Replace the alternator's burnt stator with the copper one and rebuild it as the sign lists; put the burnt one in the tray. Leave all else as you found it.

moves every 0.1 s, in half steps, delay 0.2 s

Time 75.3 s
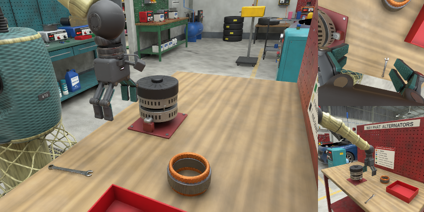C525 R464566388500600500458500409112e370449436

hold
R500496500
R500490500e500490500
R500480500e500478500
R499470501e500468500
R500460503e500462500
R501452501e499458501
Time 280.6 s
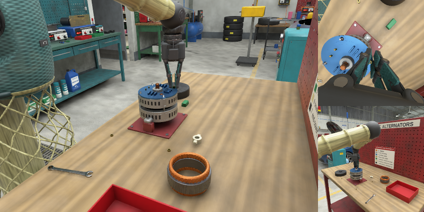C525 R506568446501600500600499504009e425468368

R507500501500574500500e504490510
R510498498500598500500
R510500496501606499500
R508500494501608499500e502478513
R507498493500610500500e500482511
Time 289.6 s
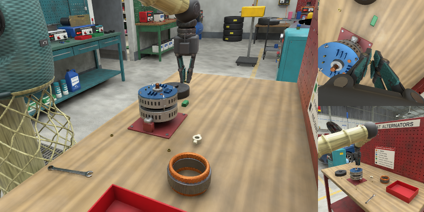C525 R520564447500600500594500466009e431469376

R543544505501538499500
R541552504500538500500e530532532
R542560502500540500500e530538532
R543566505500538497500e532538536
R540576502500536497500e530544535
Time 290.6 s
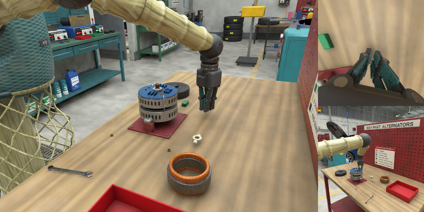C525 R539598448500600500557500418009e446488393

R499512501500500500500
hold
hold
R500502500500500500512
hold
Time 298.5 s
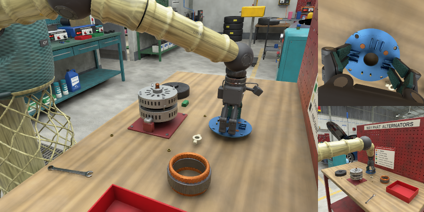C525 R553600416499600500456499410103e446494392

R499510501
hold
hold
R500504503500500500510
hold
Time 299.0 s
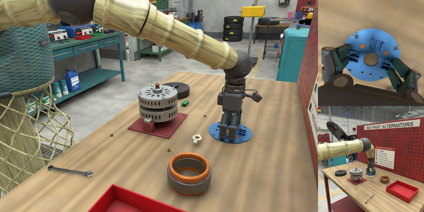C525 R553603416500600499456499410103e447495393

hold
hold
R500486500
R500468500
R492444503500498500500
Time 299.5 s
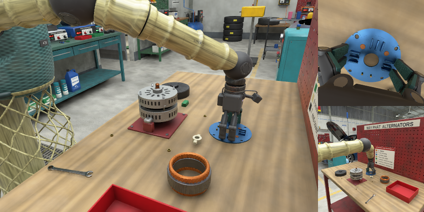C525 R553603416500600500456499410112e447495393

R479420507500494500500e481444473
R463408512500488500460e470432462
R449410518500482500460e460428455
R440416522500478500460
R437416522501476501460
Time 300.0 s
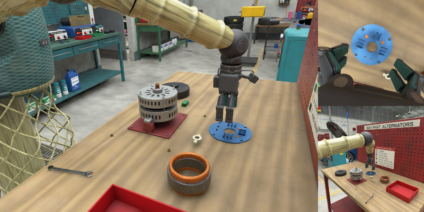C525 R546583419501600499464500407099e440480385

R434418522500476503478
R430422524500476503500e453442463
R423436528500472503500e453454460
R414452531500468503500e450458460
R407466533499466501500e451464461
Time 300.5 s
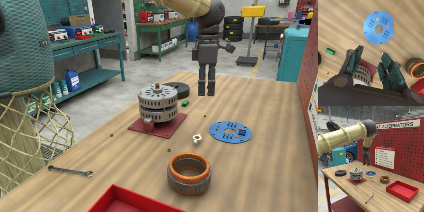C525 R530564425501600500483500401051e430465376

R400478534501464501500e453472460
R399484536501464501500e455478463
R402490536500464503500e460484467
R411502531500468503500e468492475
R430518524500476503500e480500481
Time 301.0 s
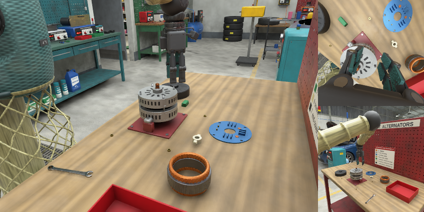C525 R504557434501600500516499401051e417455366

R454532516500484503500e494510489
R479538510e506514497
R494532503501496501500
R499516501
R499502501500500500500
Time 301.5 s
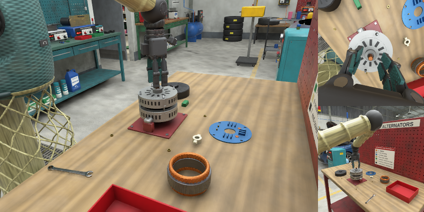C525 R491564438500600500532500405051e413456361

R499498501
hold
hold
hold
hold
R500512500
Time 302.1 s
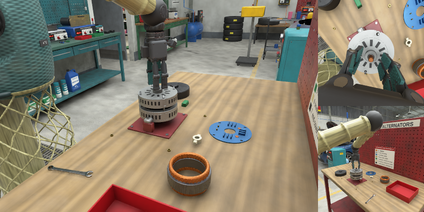C525 R491564438500600500532500405051e413456361

R500524500
R500528500
R501522501
R499512501
hold
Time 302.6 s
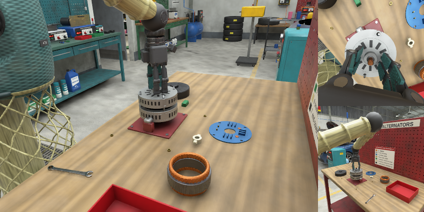C525 R491569438500600500532500405052e415458362

R499502501500500500467
hold
hold
hold
hold
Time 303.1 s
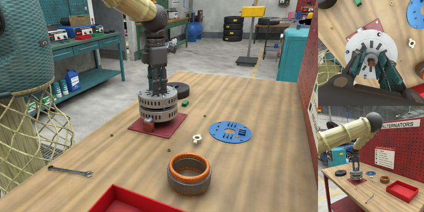C525 R491569438500600500532500405034e415458362

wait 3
R500500500
R500496497500500500500
R500494497
R501490499e496504493
Re496504493
R501488499
R500486500500500500500
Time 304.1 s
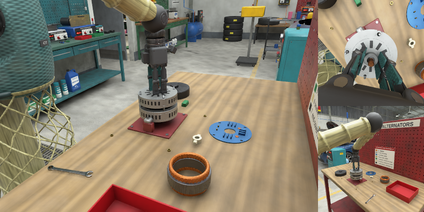C525 R491569438500600500532500405034e414459361

hold
R500486500
R500484500
hold
hold
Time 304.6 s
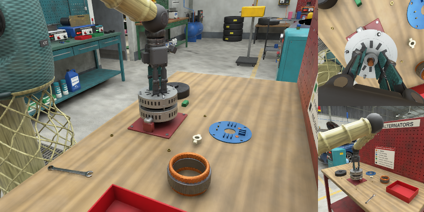C525 R491569438500600501532502405034e414459361

hold
hold
R499488501497500497500
R499488501496500496500
R499486501
hold
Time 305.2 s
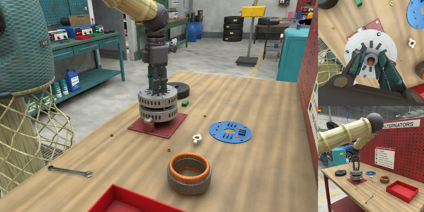C525 R491568438499600501532501405034e414459361

R499486501
R499484501496500496500
hold
hold
hold
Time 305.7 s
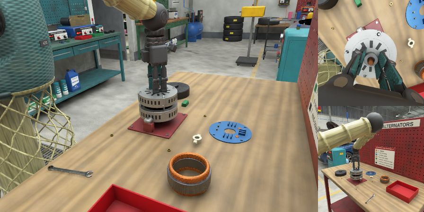C525 R491567438500600501532501405034e414458361

hold
R499488501
R499486501
R499484501496500496500
R499484501
R499486501
R499486501
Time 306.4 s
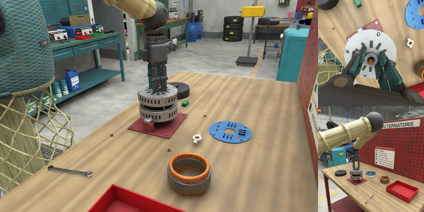C525 R491567438501600501532500405034e413458361

R499486501
R499486501
R499488501494500497500
hold
R499490501
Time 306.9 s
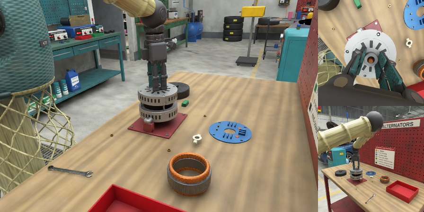C525 R491566438502600501532500405034e413457361

hold
hold
R497492500
R497490500497500497500
R497488500
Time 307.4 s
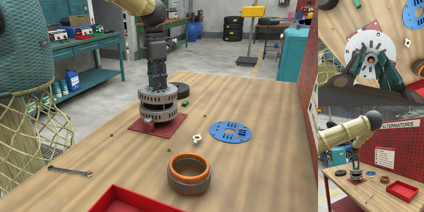C525 R491565438502600498532498405034e413456362

R497486500
R497482500496500499500
R497480500
R497478500
R497476500497500497500
